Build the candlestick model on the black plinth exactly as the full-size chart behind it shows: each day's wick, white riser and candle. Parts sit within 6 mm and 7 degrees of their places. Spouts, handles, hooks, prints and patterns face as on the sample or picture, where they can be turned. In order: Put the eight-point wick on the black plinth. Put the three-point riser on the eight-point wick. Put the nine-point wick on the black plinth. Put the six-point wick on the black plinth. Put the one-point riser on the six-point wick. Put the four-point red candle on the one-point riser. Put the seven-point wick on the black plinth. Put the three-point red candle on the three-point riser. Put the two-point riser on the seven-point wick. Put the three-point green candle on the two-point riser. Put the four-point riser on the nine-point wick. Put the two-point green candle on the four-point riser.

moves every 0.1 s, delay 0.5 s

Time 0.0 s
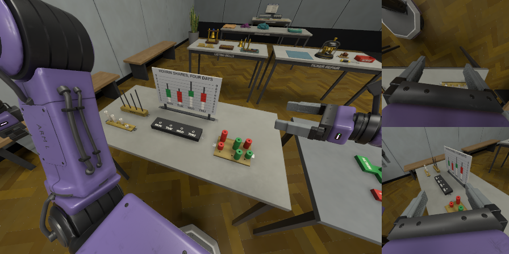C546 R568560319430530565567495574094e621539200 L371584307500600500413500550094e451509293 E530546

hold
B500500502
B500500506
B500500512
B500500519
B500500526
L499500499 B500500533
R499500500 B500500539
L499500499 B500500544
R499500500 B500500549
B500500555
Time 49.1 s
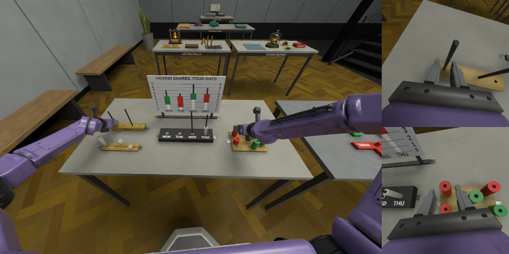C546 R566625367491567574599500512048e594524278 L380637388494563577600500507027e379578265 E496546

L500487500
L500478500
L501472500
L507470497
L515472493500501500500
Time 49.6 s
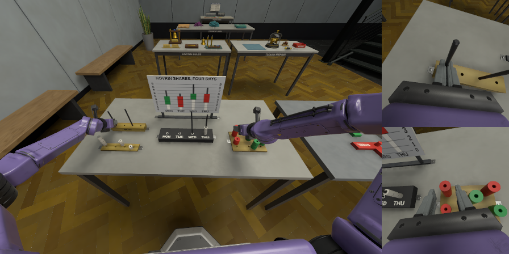C546 R566625367491567574599500512048e594524278 L380636388494563578600500507006e379578265 E496546

L531479485500503500500
L544486478499504500500
L557493472499506500500
L563497470500506500500e492500487
L568500471500507500500e495502492
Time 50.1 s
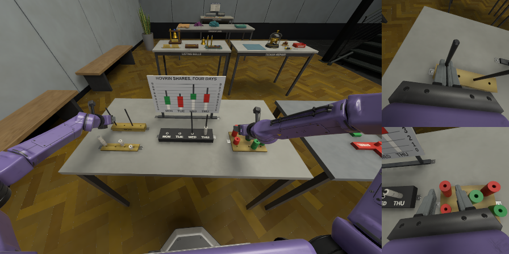C546 R566625367491567574599500512048e594524278 L381628388495563578600500507006e378574263 E496546

L570502474500507500500e499503499
L571503478500507500500
L572503482500507500500
L573503487500507500500
L574503490500507500500
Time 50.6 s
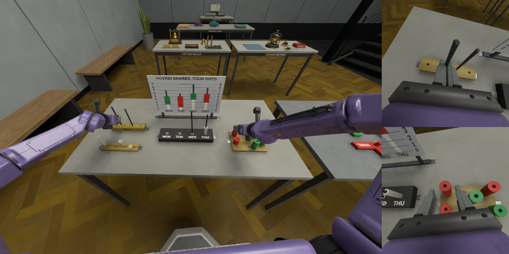C546 R566625367491567574599500512048e594524278 L399623379499563578600500502006e375573258 E496546

L574503494500507500500
L574503496500507500500
L573503499500507500500
L570503501500507500500e529504534
L561502502500506500500
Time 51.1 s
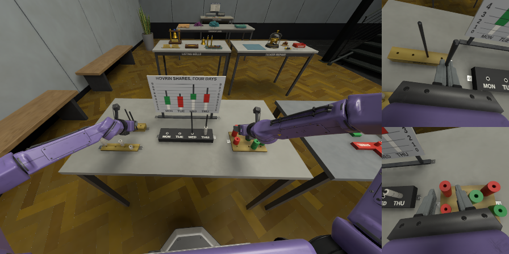C546 R566625367491567574599500512048e594524278 L426624372506563578600500493006e377573262 E496546

L548502502500505499500
L531501502
hold
hold
hold
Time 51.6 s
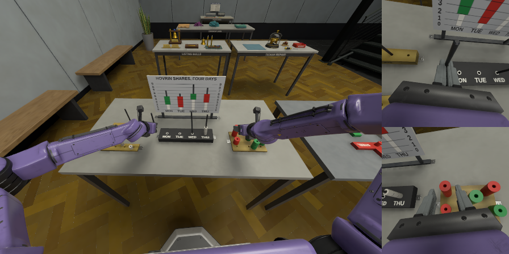C546 R566625367491567574599500512048e594524278 L454625372513563577599500484006e387573275 E496546

hold
L511500499
L522500499
L538500499
L547501499
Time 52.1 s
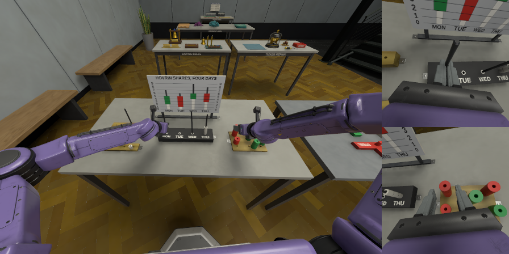C546 R566625367491567574599500512048e594523278 L464625372516563576598500480006e391574279 E496546

L546505499501500501500
L538509499
L524512498
L512514499
L505514499
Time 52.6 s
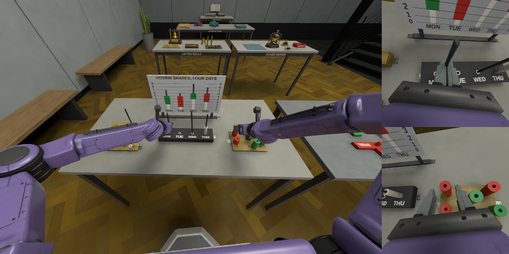C546 R566625367491567574599500512048e594523278 L473626372516563576598500480006e397573284 E496546

L501514500
hold
L500506500
hold
L500501500
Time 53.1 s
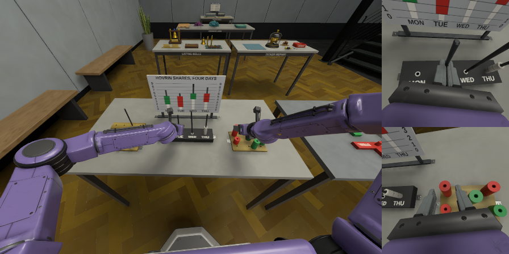C546 R566625367491567574599500512048e594523278 L482630372515562577598500480006e404575288 E496546

hold
hold
L500507500
L500514500
L500515500
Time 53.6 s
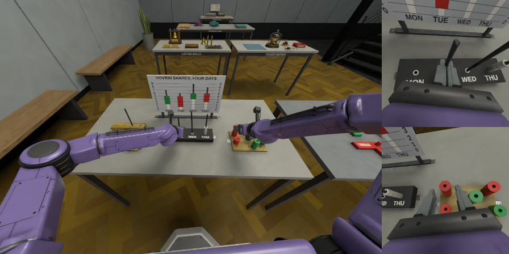C546 R566625367491567574599500512048e594523278 L483632372515562577598500480006e405577288 E496546

L500510500500500500521
hold
hold
hold
hold
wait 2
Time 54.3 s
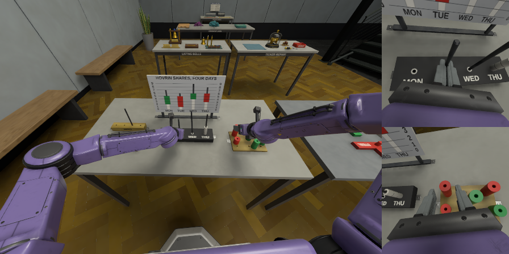C546 R566625367491567574599500512048e594523278 L483636372515562577598501480027e405579288 E496546

L500499498
L498494489
L494489479
L489487470
L482487466500499500500
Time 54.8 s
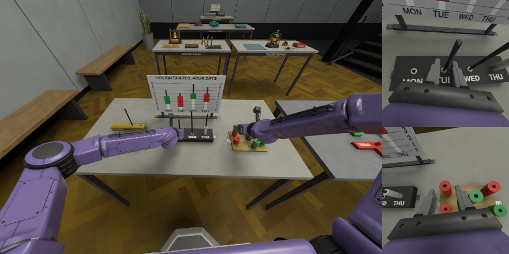C546 R566625367491567574599500512048e594523278 L483636372515562577598500480027e405579288 E496546

L468492464499498500500e465495476
L454497463498496500508
L440502464497495500500
L431506466497494500500
L426508470497494500500
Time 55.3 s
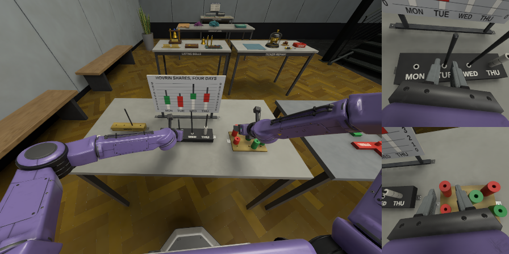C546 R566625367491567574599500512048e594523278 L481633366515562577598500480027e400576285 E496546

L424509474497493501500
L423509478497493501500
L422510481497493501500
L422510484497493500500
L424510486497493500500
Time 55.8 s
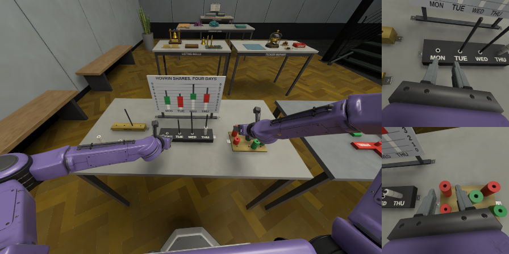C546 R566625367491567574599500512048e594524278 L462634352511564576599500485035e383576270 E496546

L434508489497494500500
L447506492498495500500
L466504495
hold
hold
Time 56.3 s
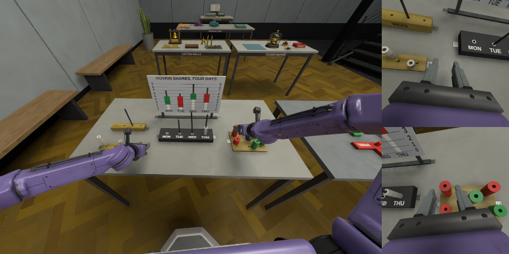C546 R566625367491567574599500512048e594524278 L432637344504567574600500494035e370575247 E496546

hold
hold
hold
L500506509
L500512516499500500500
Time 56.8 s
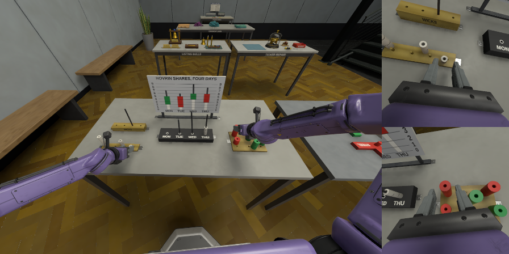C546 R566625367491567574599500512048e594524278 L416639341501569573600500499035e368575237 E496546

L501516521
L501515520
L501510515
L500505508500500500473
L500501503
hold
